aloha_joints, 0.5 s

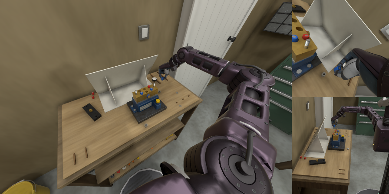R joints 95 80 -93 89 96 -55 -10, 503 -414 167, 1 -1 -100, 96 29 0, 4, tips 12 27 105, 13 51 106, 6 37 55, -8 35 50, -18 34 45. Torso joints 661. Base. Head -32 47. Camera 118 -46 542, 58 -36 -73, -53 -85 0
[1.659, 1.399, -1.628, 1.556, 1.671, -0.958, -0.167, 0.05, 0.012, 0.027, 0.105, 0.013, 0.051, 0.106, 0.006, 0.037, 0.055, -0.008, 0.035, 0.050, -0.018, 0.034, 0.045, 0.661, 0.000, 0.000, 0.000, -0.558, 0.819]

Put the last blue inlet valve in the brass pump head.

[1.863, 1.402, -1.635, 1.913, 1.556, -1.128, 0.219, 0.00, 0.013, 0.035, 0.103, 0.014, 0.044, 0.104, 0.006, 0.037, 0.056, -0.008, 0.034, 0.050, -0.018, 0.034, 0.045, 0.660, 0.000, 0.000, 0.000, -0.559, 0.819]
